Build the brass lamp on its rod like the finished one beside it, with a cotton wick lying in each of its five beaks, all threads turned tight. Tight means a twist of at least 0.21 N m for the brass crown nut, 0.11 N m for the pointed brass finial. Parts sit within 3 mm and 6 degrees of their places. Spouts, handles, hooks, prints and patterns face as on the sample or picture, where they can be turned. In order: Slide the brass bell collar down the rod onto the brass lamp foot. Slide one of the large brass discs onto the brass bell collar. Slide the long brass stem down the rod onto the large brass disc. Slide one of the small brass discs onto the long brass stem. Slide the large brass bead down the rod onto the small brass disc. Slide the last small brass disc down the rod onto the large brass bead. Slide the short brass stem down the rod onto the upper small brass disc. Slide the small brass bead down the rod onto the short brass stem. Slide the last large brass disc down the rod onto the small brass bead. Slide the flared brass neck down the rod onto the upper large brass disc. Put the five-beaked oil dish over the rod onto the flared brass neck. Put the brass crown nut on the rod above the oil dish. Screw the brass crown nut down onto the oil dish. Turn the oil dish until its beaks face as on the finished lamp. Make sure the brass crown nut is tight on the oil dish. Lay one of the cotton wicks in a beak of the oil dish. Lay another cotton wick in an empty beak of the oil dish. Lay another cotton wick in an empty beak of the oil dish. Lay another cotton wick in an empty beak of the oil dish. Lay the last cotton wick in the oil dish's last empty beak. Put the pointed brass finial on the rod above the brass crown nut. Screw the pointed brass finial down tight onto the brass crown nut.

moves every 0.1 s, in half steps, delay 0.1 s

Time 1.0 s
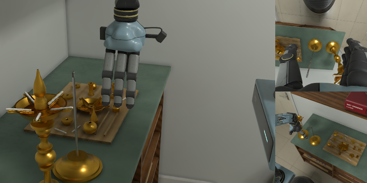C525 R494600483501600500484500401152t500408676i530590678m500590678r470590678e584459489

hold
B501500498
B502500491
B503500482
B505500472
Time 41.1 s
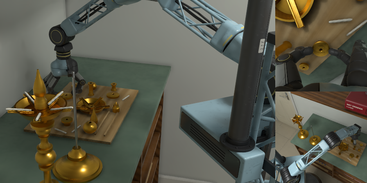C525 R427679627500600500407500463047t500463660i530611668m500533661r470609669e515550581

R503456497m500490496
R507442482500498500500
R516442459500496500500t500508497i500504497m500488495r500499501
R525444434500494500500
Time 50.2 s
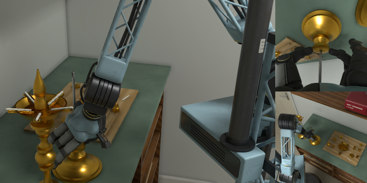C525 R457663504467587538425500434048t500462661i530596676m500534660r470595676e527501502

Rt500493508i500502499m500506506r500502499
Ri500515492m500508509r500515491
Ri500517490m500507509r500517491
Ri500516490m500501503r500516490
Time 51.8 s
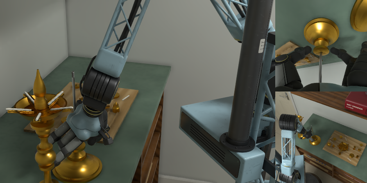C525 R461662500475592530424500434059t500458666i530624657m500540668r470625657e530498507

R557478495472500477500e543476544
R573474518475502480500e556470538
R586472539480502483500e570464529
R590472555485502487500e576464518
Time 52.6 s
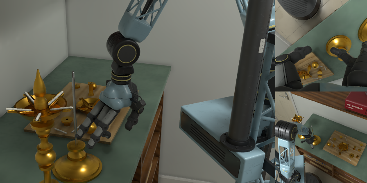C525 R492652515498600502423500436059t500458666i530624657m500540668r470625657e558485519

R518498613497504494500
R500504615
R484508613501502499500
R476510613500504500500
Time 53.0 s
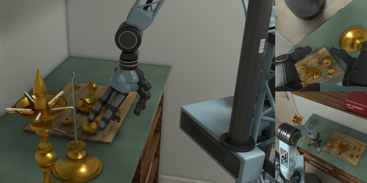C525 R495652538500600499422500438059t500458666i530624657m500540668r470625657e557487529

R471510611
R469510608503502500500
R464510607503502500500
R462510607503504500500
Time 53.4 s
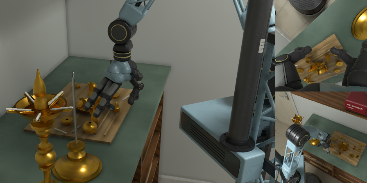C525 R489654558500600499421500439059t500458666i530624657m500540668r470625657e554491539

R459510607
R456510604501502501500
R455508603501502501500
R455508603e468538548
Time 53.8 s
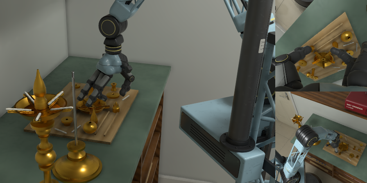C525 R479656584501600499419500441059t500458666i530624657m500540668r470625657e546500555

R455508603501502501500
R450508601501504501500
R452510603
R452508603501502501500
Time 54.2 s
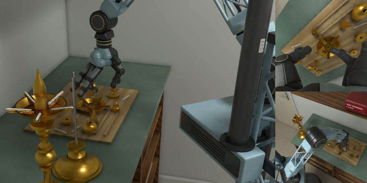C525 R469658605501600499418500443059t500458666i530624657m500540668r470625657e540510566

R453508598501502501500
R456506593
R459506581503502500500
R467504566
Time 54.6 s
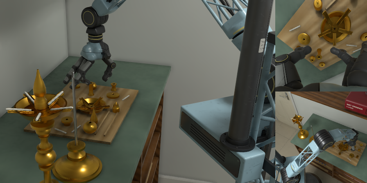C525 R459660626501600499417500444059t500458666i530624657m500540668r470625657e534522576

R477504548501502501500
R485502531
R493500515
R496500507
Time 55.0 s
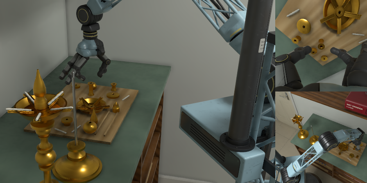C525 R454660635500600499417500445059t500458666i530624657m500540668r470625657e532527580

hold
hold
R500500500
hold
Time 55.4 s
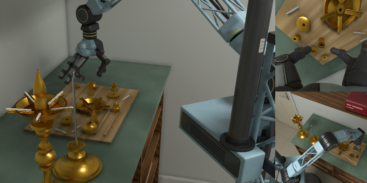C525 R454660636500600500417500445059t500458666i530624657m500540668r470625657e532527580

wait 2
R501508499t500503496m500497496
R500518500t500507492m500493492
R499532499t500510493m500491493
R499540499t500506499m500499500r500499501
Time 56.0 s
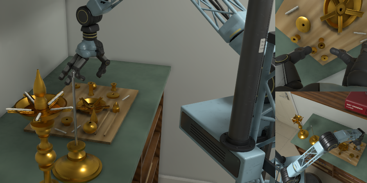C525 R454663636500600500417500445049t500462661i530624657m500535662r470625657e531529581

R500544497i500496504m500493499r500496504
R500540500t500496502i500501500m500496499r500499500
R500528500t500498498m500499497r500501499
R501518499t500500498m500499499
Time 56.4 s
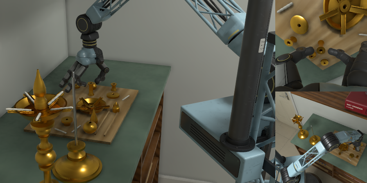C525 R453672635500600500417500445041t500465660i530624658m500529661r470622659e529533583

R501510499t500503499
R500506500t500503499i500501499
Rt500503500
R501500501t500505498i500500499m500494497r500497502
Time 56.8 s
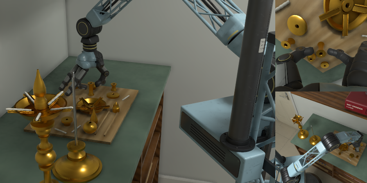C525 R453674635500600500417500445039t500467658i530623658m500529660r470625656e528534583

Rt500502500i500502498m500499500r500499500
Ri500503497m500501500
Rt500500501i500504497m500500502r500502499
Rt500504500m500496500
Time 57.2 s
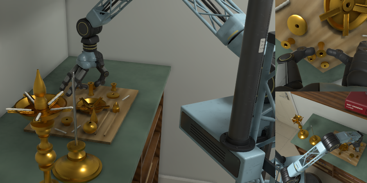C525 R454674636500600500417500445034t500469658i530621660m500527659r470623657e528534583

Rt500505500m500495500
Rt500505500m500495500
Rt500504500m500495500
Rt500503500m500495500
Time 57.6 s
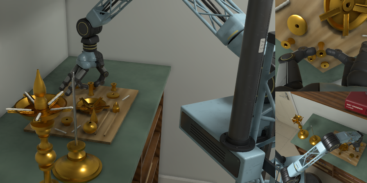C525 R454674635500600500417500445025t500474658i530624657m500522660r470625657e528534583

Rt500503500m500495500
Rt500504499m500495500
Rt500504500m500501500
R500500500t500501500
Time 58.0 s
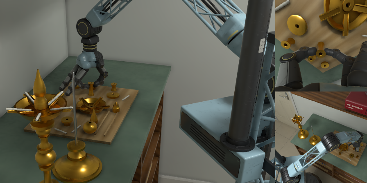C525 R453674635500600500417500445017t500477658i530625657m500517660r470625657e528534583

Rt500504498i500497502m500492496r500498501
Rt500508494i500493506m500483491r500495505
Rt500512492i500493506m500477487r500491507
Rt500512493i500492506m500480489r500491507
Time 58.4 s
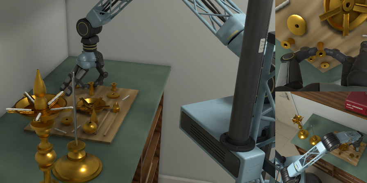C525 R453674635500600500417500445013t500479657i530620661m500515659r470620661e528534583

Rt500513494i500492506m500480489r500492506
Ri500492506r500492505
Ri500492505r500492505
Ri500492505r500492505
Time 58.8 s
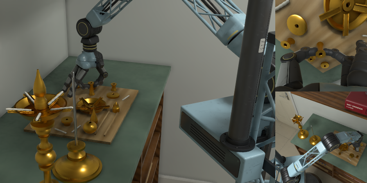C525 R453674635500600500417500445012t500479657i530611668m500515659r470609669e528534583

Ri500492505r500492505
Ri500492505r500493504
hold
hold
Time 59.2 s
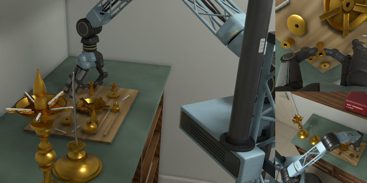C525 R453674635500600500417500445012t500479657i530603673m500515659r470602674e528534583

R500494500m500479488r500498501
R500488500
R501476499
R503464497
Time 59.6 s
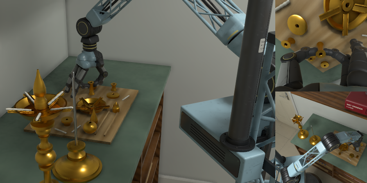C525 R453673635500600500417500445012t500479657i530599675m500515659r470599675e529533582

R504450485
R506444466
R508440439500498500500
R513442418
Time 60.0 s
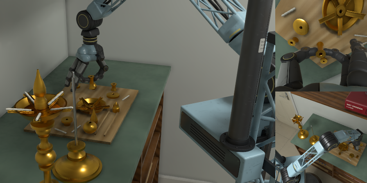C525 R455662631500600500417500445012t500479657i530599675m500515659r470599675e533523577

R514442405500498500500e519432434
R516442404500498500500
R516442404499498499500
R516442407499498499500
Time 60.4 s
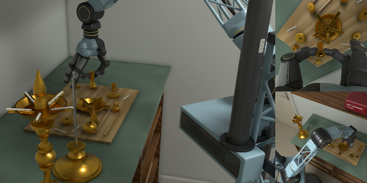C525 R458650611499600501418500443012t500479657i530599675m500515659r470599675e538509563

R514442405499496499500
R513440404
R510440407499498499500
R507440407499498499500
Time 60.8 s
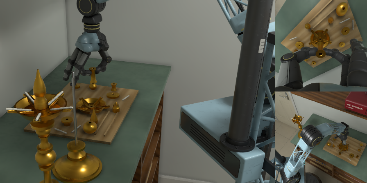C525 R461638591499600501419500441012t500479657i530599675m500515659r470599675e546498550

R504440407
R503438405499498499500
R499438407
R496438407499496499500
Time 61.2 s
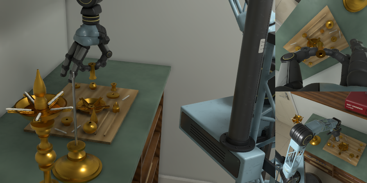C525 R462625571500600501420500440012t500479657i530599675m500515659r470599675e553490538

R494438408
R493436409499498499500
R487436409497498500500
R486436411497498500500
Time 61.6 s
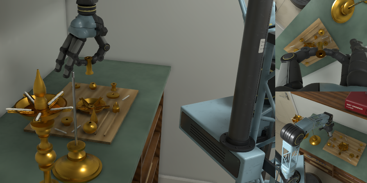C525 R461612552500600501421500439012t500479657i530599675m500515659r470599675e560486528

R484436409499496499500
R481434412
R481438415
R483442422500498500500
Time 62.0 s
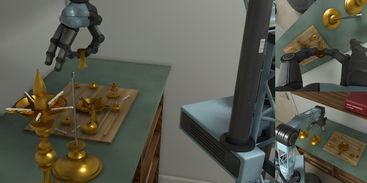C525 R457598532500600501422500437012t500479657i530599675m500515659r470599675e563483521

R485450430
R487456440497498500500
R491466453
R492474466
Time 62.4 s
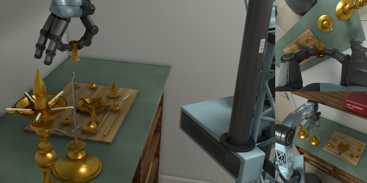C525 R454588518500600500423500436012t500479657i530599675m500515659r470599675e564483518

R496482476500498500500
R496490484
R499494493
hold
